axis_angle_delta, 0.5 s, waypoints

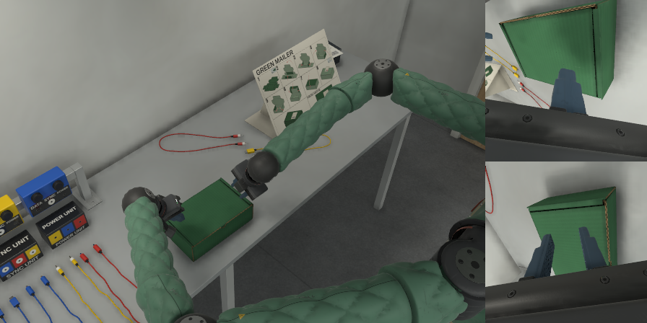R 753 234 144, 50 -2 -87, -87 2 -50, 35. L 791 441 148, 4 -58 -81, 42 75 -51, 0. Base. Camera -3 925 1296, 52 -48 -71, -68 -73 0

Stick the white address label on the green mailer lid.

right position: 2.6 -20.0 3.4; rotation: -0.06 -0.99 -0.12 27.3
left position: 1.7 -4.2 1.9; rotation: 0.32 -0.35 -0.88 34.6; gripper: 0.0
base: 0.0 0.0 0.0
